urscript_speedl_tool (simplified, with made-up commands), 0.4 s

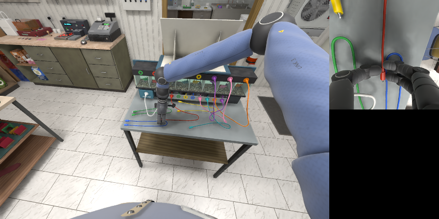R -23 700 549, -4 100 -6, -5 -6 -100, 5, tips 0 -17 159, 15 6 160, -15 14 160. Base. Camera 707, 0 73 68, 100 0 0

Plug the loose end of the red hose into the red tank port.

speedl(in_tool([0.001, 0.001, -0.038, 0.00, 0.00, 0.00]), a=5)
rq_move(255)
set_thumb([0.000, 0.020, -0.010])
set_index([0.000, -0.003, -0.007])
set_middle([0.000, -0.013, -0.005])
set_base([0.000, 0.000, 0.000])
